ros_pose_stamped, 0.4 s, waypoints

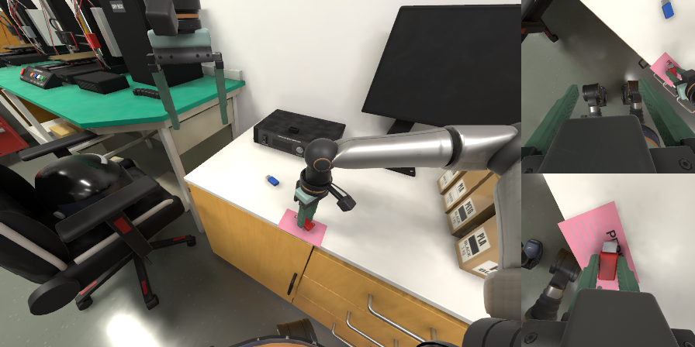R 381 -217 26, 0 -2 -100, 35 -94 2, 23. L 474 10 313, 0 0 -100, 0 -100 0, 80. Camera 122 -21 467, 73 -18 -66, -25 -97 0
right_pose: {position: {x: 0.3815, y: -0.2170, z: 0.0260}, orientation: {x: 0.984, y: 0.176, z: 0.000, w: 0.010}}
right_gripper: {position: 0.0229}
left_pose: {position: {x: 0.4738, y: 0.0099, z: 0.3130}, orientation: {x: 1.000, y: 0.000, z: 0.000, w: 0.000}}
left_gripper: {position: 0.0800}

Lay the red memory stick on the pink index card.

right_pose: {position: {x: 0.3794, y: -0.2165, z: 0.0186}, orientation: {x: 0.983, y: 0.181, z: 0.000, w: 0.008}}
right_gripper: {position: 0.0000}
left_pose: {position: {x: 0.4738, y: 0.0101, z: 0.3131}, orientation: {x: 1.000, y: 0.000, z: 0.000, w: 0.000}}
